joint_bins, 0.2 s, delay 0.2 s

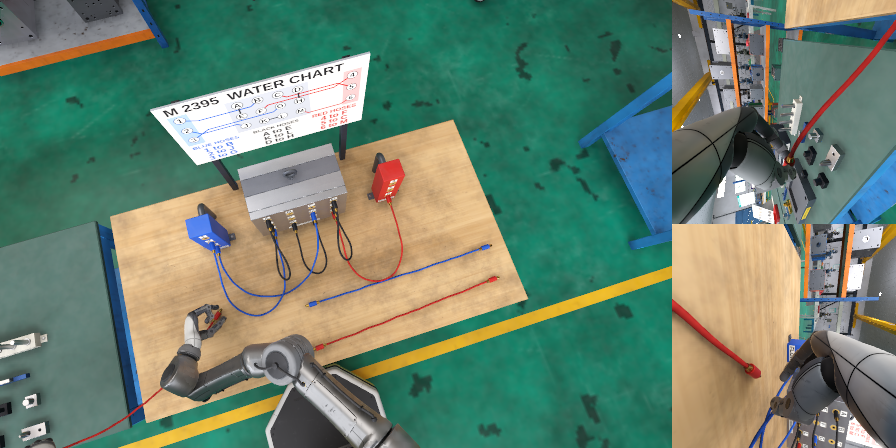R joints 87 -13 -105 67 44 -99 71, 595 180 56, 24 -73 -64, 95 32 0, 14, tips 15 29 134, 17 72 136, 7 47 80, -11 43 71. L joints 72 127 -123 129 -10 -47 66, 367 694 184, 2 77 -64, -100 3 0, 2, tips 17 -38 134, 20 -64 136, 7 -49 68, -11 -47 60. Torso joints 730. Base. Camera 459 -161 1350, 23 -8 -97, -30 -95 1

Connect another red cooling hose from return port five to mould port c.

126 131 127 134 119 133 124 35 128 128 128 128 128 128 128 128 128 128 128 128 128 128 128 128 128 128 128 0 128 128 128 128 128 128 128 128 128 128 128 128 128 128 128 128
